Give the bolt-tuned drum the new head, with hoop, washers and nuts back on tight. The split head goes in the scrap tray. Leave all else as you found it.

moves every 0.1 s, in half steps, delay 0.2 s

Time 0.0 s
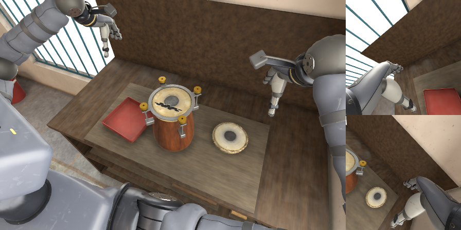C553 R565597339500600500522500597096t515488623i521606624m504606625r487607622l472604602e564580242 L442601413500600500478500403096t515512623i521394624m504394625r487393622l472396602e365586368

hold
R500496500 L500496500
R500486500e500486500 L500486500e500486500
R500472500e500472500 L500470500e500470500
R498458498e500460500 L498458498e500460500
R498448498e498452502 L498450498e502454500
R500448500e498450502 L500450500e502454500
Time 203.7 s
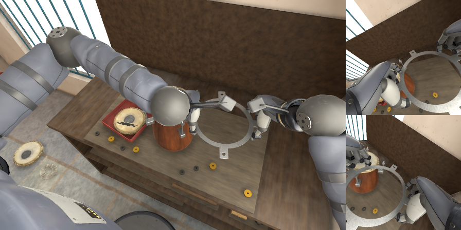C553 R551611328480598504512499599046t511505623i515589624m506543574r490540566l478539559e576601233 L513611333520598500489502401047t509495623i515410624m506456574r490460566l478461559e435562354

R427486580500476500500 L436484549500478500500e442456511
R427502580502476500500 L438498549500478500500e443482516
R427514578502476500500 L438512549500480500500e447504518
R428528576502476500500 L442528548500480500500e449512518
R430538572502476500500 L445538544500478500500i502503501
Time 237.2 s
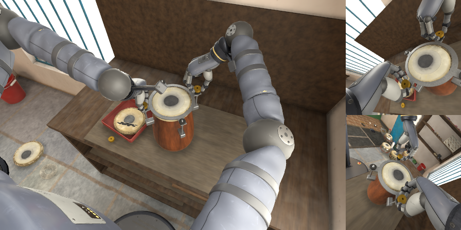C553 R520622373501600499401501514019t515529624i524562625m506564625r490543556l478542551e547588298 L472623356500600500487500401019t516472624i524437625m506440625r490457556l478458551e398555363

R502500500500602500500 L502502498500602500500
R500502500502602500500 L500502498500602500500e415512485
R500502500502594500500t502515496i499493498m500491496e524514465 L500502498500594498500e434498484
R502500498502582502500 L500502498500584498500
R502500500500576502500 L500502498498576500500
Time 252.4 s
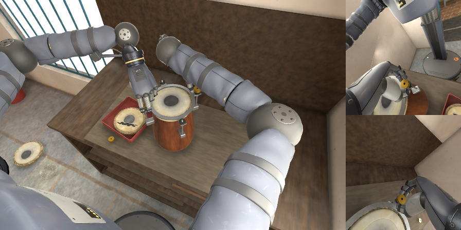C553 R520623373500600500592500539025t516525624i524564625m506567625r490542556l478542551e547577300 L472623356500600500459500591024t515473624i524433625m505434625r489458556l478458551e390577365

R498500498500402502500 L498498500500406500500t502498499
R498500498500402502500t499502499 L500498498500404498500
R498498498502408502500t499501500e544502448 L500498500500410498500e446462484
R496500499502414502500i499499500 L500498500498416498500
R498498500502420500500 L500498500498422500500
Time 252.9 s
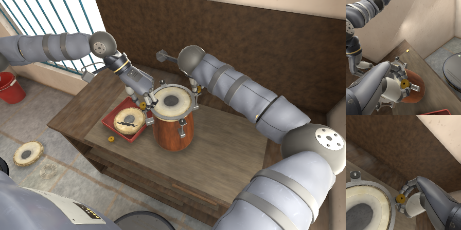C553 R520623373500600499539501592025t515526624i524566625m506566625r490542556l478542551e559577288 L472623355500600501407499538023t516473624i524435625m505434625r489458556l478458551e373573362

R500500500502424502500e518498474 L500500500500424500500e499458494
R500498500502422502500 L500502500500424500500
R500498500500420502500 L500500500500420500500
R500500500500418500500i500498500 L500500502500416500500
R500500500500414500500 L502500502500412500500m500501500e556488515
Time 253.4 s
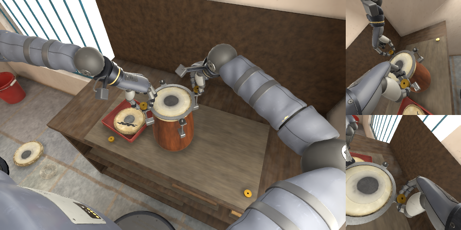C553 R520623373500600499468501595025t514527624i523566625m506566625r490542556l478542551e565577280 L472623355500600500405500468023t516472624i524434625m505433625r489458556l478458551e369562360

R500500500502408500500 L502500500500408500500t500500501
R500502500502402500500i500498499 L502498500500402500500i499502499
R500502500500398500500 L502500500500398500500e604490510
R500500500500402500500 L500500500500404500500t500499500
R498498500500414500500e420476571 L498500500500416502500e589490497
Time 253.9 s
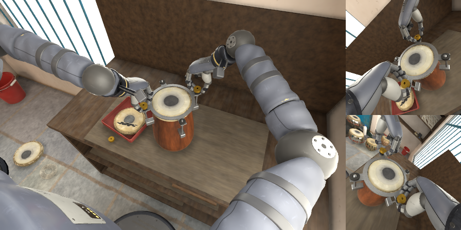C553 R520623373500600500409500541024t514527624i523565625m506566625r490542556l478542551e559583288 L472623355500600500460500408023t516473625i524434625m505434625r489458556l478458551e385561363

R498498500500444500500t501500500 L498500500500444502500t500498499i500501500
L500498500502476500500
R502500498500496498500 L500498498500494500500t500497499e509494497
Ri500500501 Lt501497499
Lt501497499i500501500
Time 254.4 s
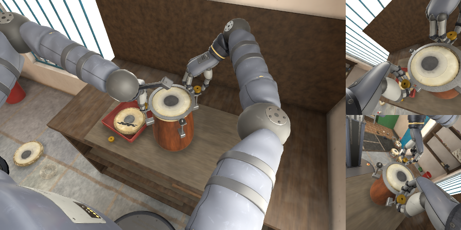C553 R520623373499600500401499490025t515526624i523564625m506566625r490542556l478542551e543579302 L472623356500600500510500401024t516473624i523435624m505434625r489458556l478458551e403559363

Rt500502500i500501500m501499500r500499504l500498504 Lt500499500i500498501m501501501r500502505l501502504
R500500500500502500500t500505500i500501500m501496500r500498510l501497509 L500500500500502500500t499501500m501504500r501502510l501503509
R500500500500506500500t500505500 L500500500500506500500m501505500l501502508
R500500500500512500500t500502500i500499500m499500500 L500500500500512500500t499498500i500501500m500501499
R500500500500518500500t500507498i500496499m499498499r500500501l500501500 L500500500500520500500t500491498i500504499m500503498r499500500l500499500
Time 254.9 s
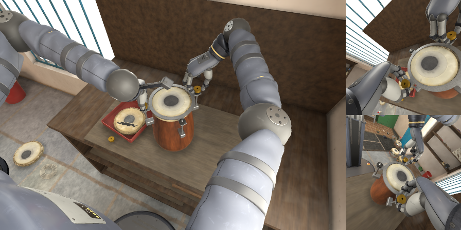C553 R520623373500600500400500491023t515527625i524566625m507565625r490540563l479539557e543579302 L472623356500600500510500400024t516473624i524433626m506435626r490460563l479461557e403558363

R500500498500532500500t501512496i499494498m499495497r500500497l500500498 L500500498500534500500t501485496i499507498m500505497r500500497l500500497
R500500498500550500500t502515495i499493498m500494497l501500497e553508456 L498500500500550500500t501489497i499505498m500505498l501500497
R498500500500572500500t502512497i499495499m500495498r500500497l501500497 L498500502500570500500i499503499r500500497l501500497e425496499
R498500500500590500500t503512497i499494499r500500497 L498500500500588500500t500489497i500503499r500500497l501499497
R498500500502594500500t503513496i499493498r500500497l500500498e561486432 L500500500500594500500t499487497i500504499m500505498
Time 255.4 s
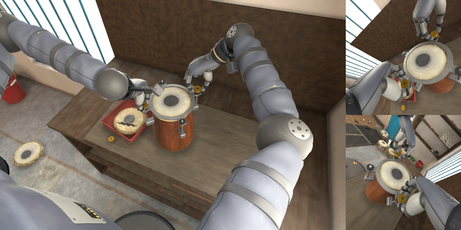C553 R520623373501600500402501522020t514530624i524565625m506564624r490540563l479539557e551581296 L472623355500600500478500402020t517471624i523436625m506436625r490460563l479461557e396558363

R500500500502592502500t502511497i499494498m500496499r500500497l500500498 L500500500500594498500t499486496i500506499m500507498r500500497l500500498
R500500500500588502500r500500497l500501498 L500500500500588498500t499488497i499505499m500506498l500500498e429506485
R500500500500584502500t502512497m500495499l500501498 L500500502500584498500t499491497i499504499m500505498r500499497l500500498e450492484
R500500500500580500500t503515496i499493498m500494498r499501498l500501498e507482491 L500500500500580500500t500488497i499505499m499507498l500499498
R500500500500576500500t503513496m500495498l500501498 L500500500500576500500t499490497i499504499m499506498
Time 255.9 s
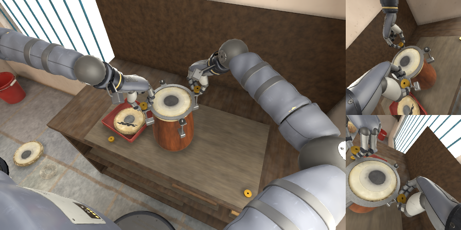C553 R520623373501600499450501586020t514530624i524565625m506564625r491540559l479540554e565577281 L472623355499600500414500450020t516470624i524436625m506436625r490460559l479460553e374560361

R500500502500574500500t503514496i499492498m500494497 L500500500500572500500m500505498r499499499l500499499
R500500502500574500500t503515496r500501499l500501499 L500500500500572500500r499499499l500499499e501534506
R500500500500578500500m500494498 L500500500500578500500i500504499e508572513
R500500500500584500500r500502499 L500500500498586500500e524584516
R500500502500592500500 L500502500498594500500r500499499
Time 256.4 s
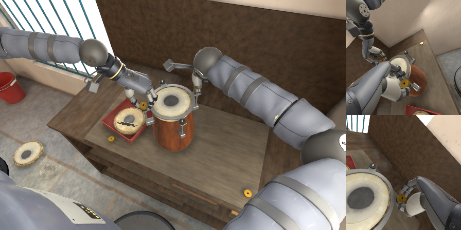C553 R520623373500600500516500599020t515530624i524565625m506564624r490541557l478541551e564573282 L472623356499600501401499515020t516471624i523436625m506436625r490458557l478459551e370562360

R500500502500598500500t502514496m500495498 L500500500500600500500
R500500500500594500500t503515496m500494498e438500561 L500500498500594500500t500489497m500506498
R500500500500584500500t503516495 L500500498500582498500t500491498
R500500500500558500500 L500500498500556498500t500490497
R500500500498526500500 L500500498502526500500t500488497i499505499m500506498
